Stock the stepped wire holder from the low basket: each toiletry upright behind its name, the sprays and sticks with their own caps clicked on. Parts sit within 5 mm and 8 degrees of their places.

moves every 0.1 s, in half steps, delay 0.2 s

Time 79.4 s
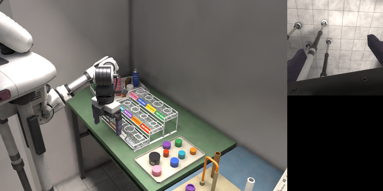C530 R467668466499600500579501438110e455639551

hold
B504502499
B515506497
B530512495
B545517493
B554520492
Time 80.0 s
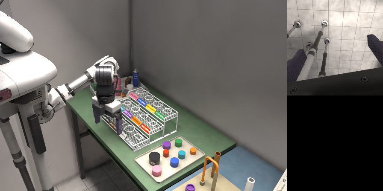C530 R468668470500600501578501438110e457639556

B557521491
B554521491
B546518492
B534513494
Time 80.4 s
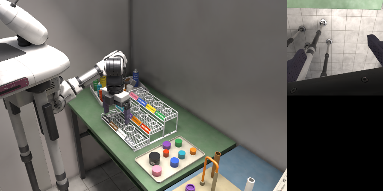C530 R476668490499600500577501436110e466639575

B518507497
hold
hold
hold
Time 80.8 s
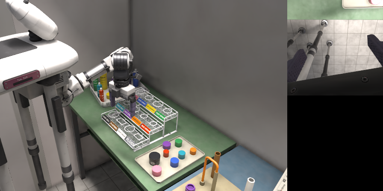C530 R479668499499600500576501435110e471640584

hold
hold
hold
R500498500
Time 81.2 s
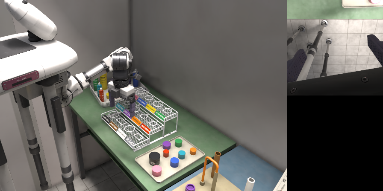C530 R479668498499600500576501435110e470639583

R503484502
R511468505
R534456514
R558460524500498500460
R577494531500498500460e490494513
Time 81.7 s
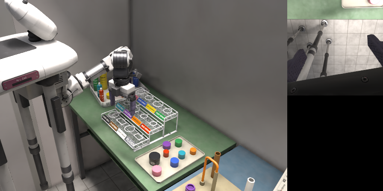C530 R480664499499600500576501435110e470638583

R580534533500496500460e486498522
R580564533
R576576533499496497460
R574582532499498497462
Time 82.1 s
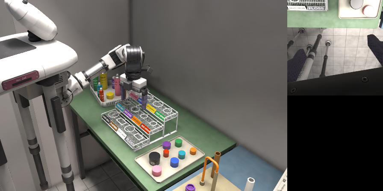C530 R495665505499600500577501436100e468638586

R575584530499496497500
R574582529e500518512
R574582529500496500500e499514509
R574580532
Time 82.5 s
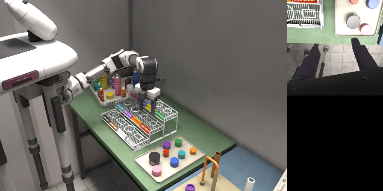C530 R510682511500600500579500438055e470647590

R574584532498496499500
R574582532
R575582530499496497500
R575580530
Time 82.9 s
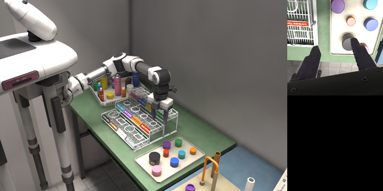C530 R524699517499600500580500440055e471654590

R575582530
R571580530500498500500
R566576527
R548562518499498497500
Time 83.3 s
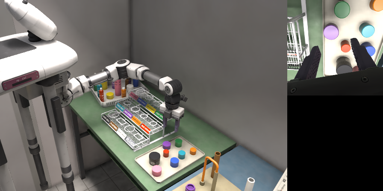C530 R539715523500600500581500441055e475662587

R527546510
R510524504
hold
hold
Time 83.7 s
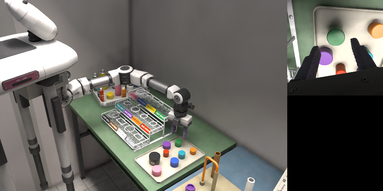C530 R547727527500600500581500442055e477668585

hold
hold
R501520498500500500494
R501538498
R501546498
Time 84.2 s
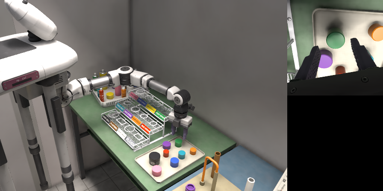C530 R547728527501600500581500442055e477668585

R500538500
R500530500
R500524500
R500514500
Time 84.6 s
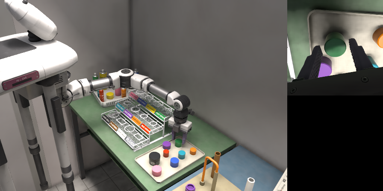C530 R547737526500600500581500442049e477672585

hold
hold
R500498500500500500476
hold
hold
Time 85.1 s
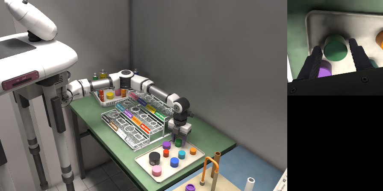C530 R547738526500600500581500442049e477673585

hold
hold
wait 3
R500482500
R500458500
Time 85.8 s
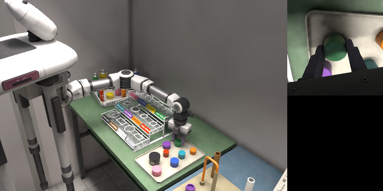C530 R547738526500600500581500442037e477673585

R496426500
R487410499
R462404497
R432416500501500503500
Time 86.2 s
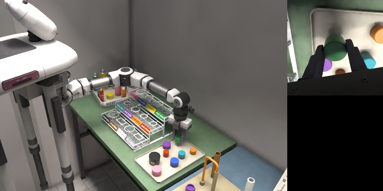C530 R546726526501600500581499442037e476666586

R408436516
R396458535
R393476551
R395486562
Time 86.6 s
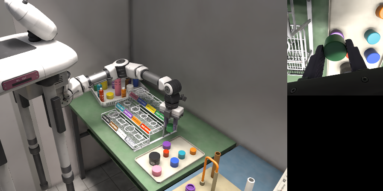C530 R531712529500600500581500442037e468658596

R400492570
R403492576502500501500
R406492580e408506572
R409490582e401508568
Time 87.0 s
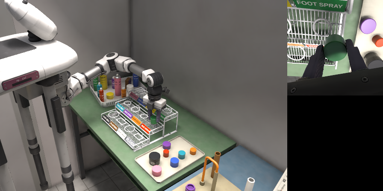C530 R511709543501600500581499442037e452657613

R412490584
R413490587
R415490588
R418490590501498503500
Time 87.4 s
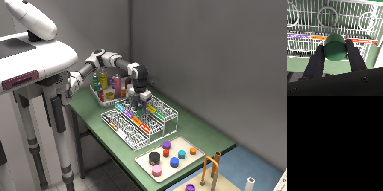C530 R494706559501600500581499442037e431658626

R421490593
R421490593e364484519
R421490593e361482508
R423488594e366494499
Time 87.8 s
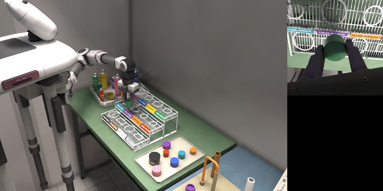C530 R478704578500600500582500442037e406659632

R426490593e370496490
R428490597e374484479
R428488597e385492473
R430488598e393490467
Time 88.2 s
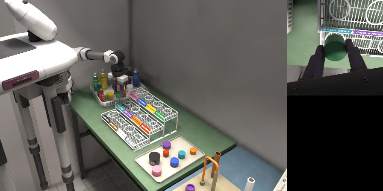C530 R463702597500600500582500442037e379657630

R433488597e402480460
R432488599502500501500e414486461
R432486599e428498465
R433488600e437482461
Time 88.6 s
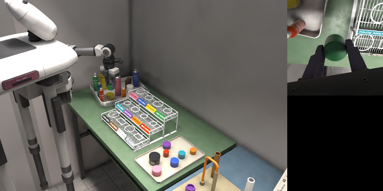C530 R449700616500600500582500442037e359655623

R437488602e445480464
R437486602e459492472
R438486603e473506483
R440488604
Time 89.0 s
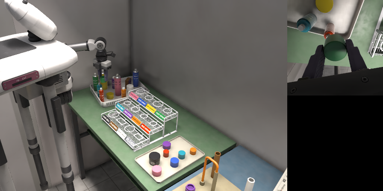C530 R436697637500600500582500442037e348653616

R440488604
R443490603
R448500599
R458514587
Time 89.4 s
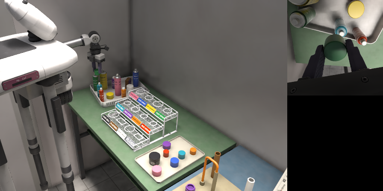C530 R423695657500600499582500442037e345655615

R473528559503500499500
R487536532
R495526511
R501512503
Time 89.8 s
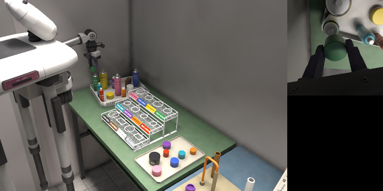C530 R417700670500600500582500442037e345658616

hold
hold
hold
R500500500
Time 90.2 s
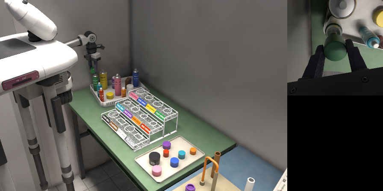C530 R417701671500600500582500442037e345659616

hold
R503504507
R505508510
R507510511
R505510508
R502518504
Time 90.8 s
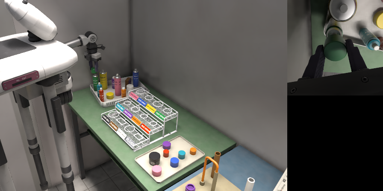C530 R418703672500600500582500442037e346659617

R500528500
R500530500
R500524500
R500520500
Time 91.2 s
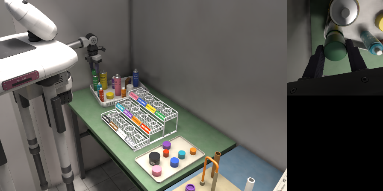C530 R418707672500600500582500442037e346661617

R500522500
R497524501
R498528499
R498522499
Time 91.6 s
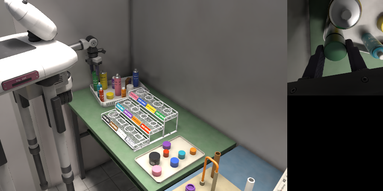C530 R418710672500600501582500442037e346663617

R500522500
hold
hold
hold
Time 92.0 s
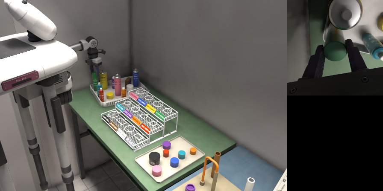C530 R418711672500600501582500442037e346663617

R498502499
R498480499
R498442499
R501402498
R503382495
R506382490
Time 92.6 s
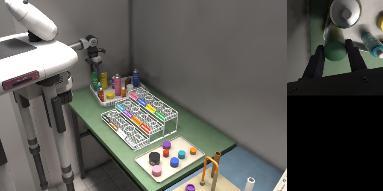C530 R418704672500600500582500442037e347658617

R517394468500502500500
R532410445
R547442421499504502500
R559468409
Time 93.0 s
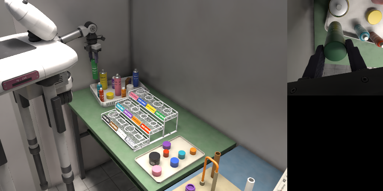C530 R420681668500600500581500442037e350647616

R568488406497504501500
R575494405498504499500
R579498407500504500500e533478511
R581496411500504500500e542474512
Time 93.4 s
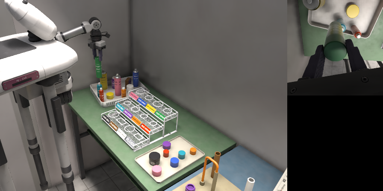C530 R432675651500600500580500440037e353643616

R583496415498504499500e553472514
R585496416498506499500
R587496420
R589494421500506500500
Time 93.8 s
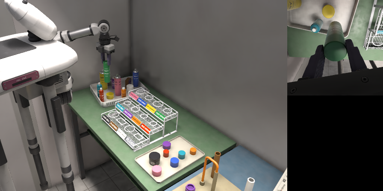C530 R448674633500600500578500438037e363637619

R590496424500506500500
R592496423498506499500
R593494426498504499500e599498519
R593494426499506497500e605504516
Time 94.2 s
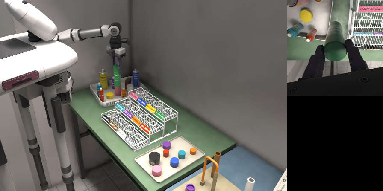C530 R466673617499600500576501434037e380633622

R594494429
R594494429500506500500
R594492429500506500500e615506493
R594494429e617514490
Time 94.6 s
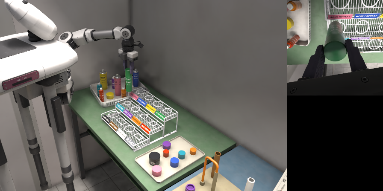C530 R485672603500600500574500432037e401632623

R594494429499504497500
R593494426499504497500
R593492426498506499500
R593494426
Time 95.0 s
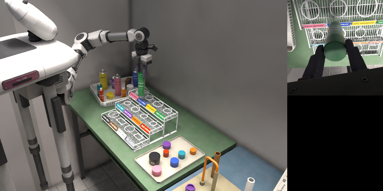C530 R504671588500600500571500430037e424633619

R593494426500504500500
R590496424501504498500
R582504428
R570516440499502497500
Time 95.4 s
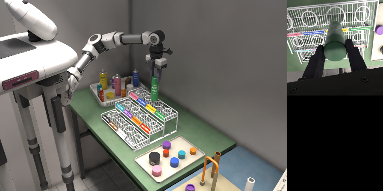C530 R522670573499600500569501428037e444632608

R548530461
R526536481
R509526494
hold
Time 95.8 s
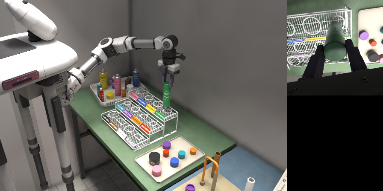C530 R534674562500600500568500427037e455635601

hold
hold
hold
R499506502
R500514504
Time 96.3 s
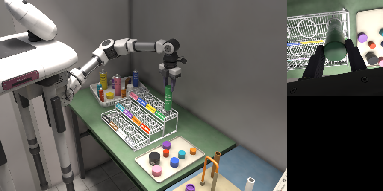C530 R535676562500600500568500427037e455636601

R500528504
R501538503
R500538500
R501528498
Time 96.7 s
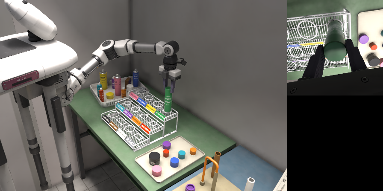C530 R535681562500600500568500427037e455638603

R500512500
R500504500
hold
hold
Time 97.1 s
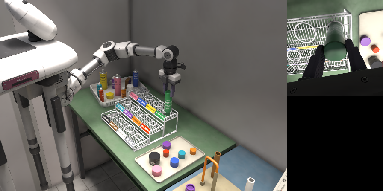C530 R535685562500600500568500427037e455639604

hold
R500500500500500500513
hold
hold
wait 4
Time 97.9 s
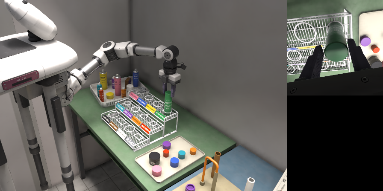C530 R535685562500600500568500427050e455639604

hold
R498482499
R497462493
R489444468500494500500
R481444439500488500509
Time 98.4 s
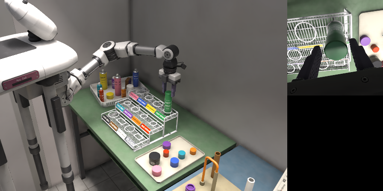C530 R535682562500600500568500427050e455638603

R476470410500478500500e518486471
R479502397500472500500e527502472
R486544397499470502500e534516472
R495568405499470502500
